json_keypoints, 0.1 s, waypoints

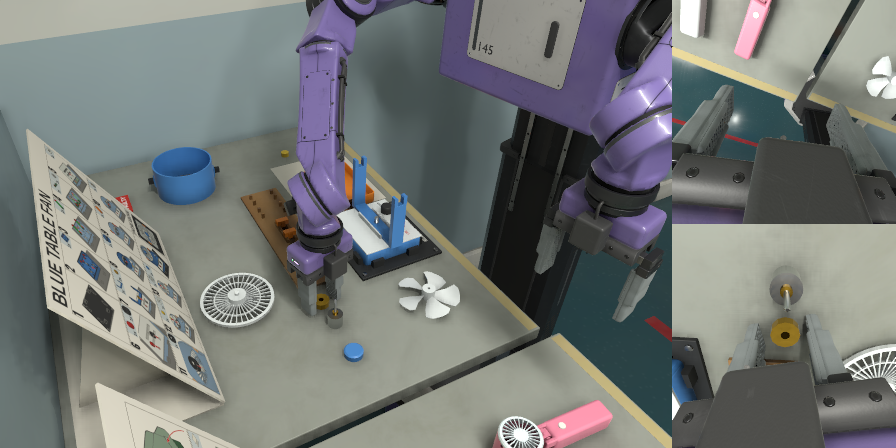R 557 6 19, 0 0 -100, 100 4 0, 43. L 410 334 207, 0 0 -100, 0 -100 0, 94. Base. Camera 945 518 668, -50 -61 -61, -77 63 0
{"right": {"points": [557.7, 6.1, 138.7, 525.9, 4.4, 18.8, 588.7, 7.2, 18.6]}, "left": {"points": [410.1, 334.2, 327.0, 410.0, 277.4, 206.9, 409.7, 391.4, 207.0]}, "base": [0.0, 0.0, 0.000]}

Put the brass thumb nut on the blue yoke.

{"right": {"points": [556.5, 5.2, 138.9, 547.3, 5.7, 18.8, 567.2, 6.5, 18.9]}, "left": {"points": [410.8, 333.9, 327.4, 410.3, 277.1, 207.3, 410.7, 391.1, 207.4]}, "base": [0.3, 0.0, 0.000]}
